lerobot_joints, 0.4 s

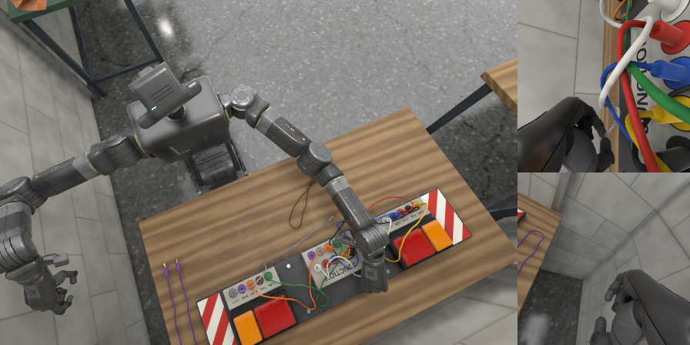R joints 133 87 -89 112 -102 95 -138, 422 -469 1042, 0 0 -100, 92 -38 0, 15, tips 17 26 107, 17 68 108, 6 43 74, -10 40 66, -22 39 59. L joints 89 29 -53 34 64 -50 -57, 794 387 885, 39 42 -82, -73 68 0, 0, tips 19 -36 107, 19 -51 107, 7 -45 64, -10 -42 57, -22 -41 52. Torso joints 185. Base. Camera 553 94 1781, -30 10 -95, 41 91 -4
{"right_j1.pos": 132.8, "right_j2.pos": 87.1, "right_j3.pos": -89.1, "right_j4.pos": 111.6, "right_j5.pos": -102.3, "right_j6.pos": 95.4, "right_j7.pos": -137.8, "right_grip.pos": 15, "right_thumb_x.pos": 17.2, "right_thumb_y.pos": 25.9, "right_thumb_z.pos": 106.5, "right_index_x.pos": 17.1, "right_index_y.pos": 68.0, "right_index_z.pos": 107.8, "right_middle_x.pos": 6.3, "right_middle_y.pos": 43.1, "right_middle_z.pos": 74.3, "right_ring_x.pos": -9.8, "right_ring_y.pos": 40.1, "right_ring_z.pos": 66.0, "right_little_x.pos": -21.6, "right_little_y.pos": 38.9, "right_little_z.pos": 59.4, "left_j1.pos": 88.9, "left_j2.pos": 28.6, "left_j3.pos": -53.0, "left_j4.pos": 33.6, "left_j5.pos": 64.2, "left_j6.pos": -50.3, "left_j7.pos": -57.3, "left_grip.pos": 0, "left_thumb_x.pos": 18.9, "left_thumb_y.pos": -35.5, "left_thumb_z.pos": 106.7, "left_index_x.pos": 19.3, "left_index_y.pos": -50.9, "left_index_z.pos": 107.0, "left_middle_x.pos": 6.7, "left_middle_y.pos": -44.7, "left_middle_z.pos": 63.9, "left_ring_x.pos": -10.3, "left_ring_y.pos": -42.0, "left_ring_z.pos": 56.9, "left_little_x.pos": -22.1, "left_little_y.pos": -41.3, "left_little_z.pos": 51.6, "t1.pos": 185.5, "forward.pos": 0.0, "left.pos": 0.0, "turn_left.pos": 0.0}

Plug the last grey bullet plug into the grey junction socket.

{"right_j1.pos": 132.8, "right_j2.pos": 87.2, "right_j3.pos": -89.1, "right_j4.pos": 111.7, "right_j5.pos": -102.3, "right_j6.pos": 95.4, "right_j7.pos": -137.7, "right_grip.pos": 15, "right_thumb_x.pos": 17.3, "right_thumb_y.pos": 25.3, "right_thumb_z.pos": 106.7, "right_index_x.pos": 17.0, "right_index_y.pos": 68.0, "right_index_z.pos": 107.8, "right_middle_x.pos": 6.3, "right_middle_y.pos": 43.1, "right_middle_z.pos": 74.2, "right_ring_x.pos": -9.9, "right_ring_y.pos": 40.1, "right_ring_z.pos": 65.7, "right_little_x.pos": -21.2, "right_little_y.pos": 38.8, "right_little_z.pos": 58.5, "left_j1.pos": 88.9, "left_j2.pos": 28.6, "left_j3.pos": -53.1, "left_j4.pos": 33.7, "left_j5.pos": 64.2, "left_j6.pos": -50.3, "left_j7.pos": -57.3, "left_grip.pos": 29, "left_thumb_x.pos": 15.8, "left_thumb_y.pos": -15.3, "left_thumb_z.pos": 106.1, "left_index_x.pos": 16.2, "left_index_y.pos": -74.5, "left_index_z.pos": 107.6, "left_middle_x.pos": 6.7, "left_middle_y.pos": -43.6, "left_middle_z.pos": 73.8, "left_ring_x.pos": -10.3, "left_ring_y.pos": -40.6, "left_ring_z.pos": 63.6, "left_little_x.pos": -21.0, "left_little_y.pos": -39.7, "left_little_z.pos": 58.2, "t1.pos": 185.5, "forward.pos": -0.1, "left.pos": -0.1, "turn_left.pos": 0.0}
